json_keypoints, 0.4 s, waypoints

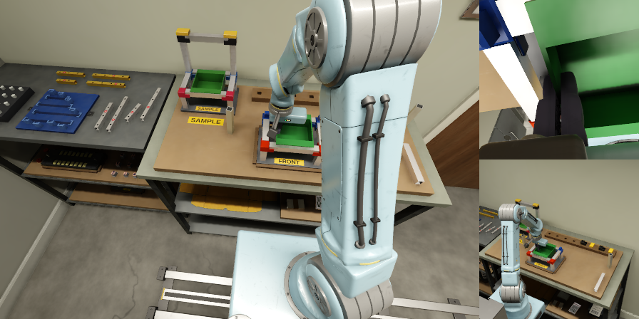R 486 123 119, 0 0 -100, 0 -100 0, 2. Base. Camera 10 192 658, 54 6 -84, 10 -99 0
{"arm": {"points": [485.6, 123.1, 239.2, 485.6, 134.1, 119.2, 485.6, 112.0, 119.2]}, "base": [0.0, 0.0, 0.000]}

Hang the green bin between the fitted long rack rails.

{"arm": {"points": [485.4, 123.5, 228.2, 485.6, 133.4, 108.2, 485.5, 113.1, 108.2]}, "base": [0.0, -0.2, 0.000]}
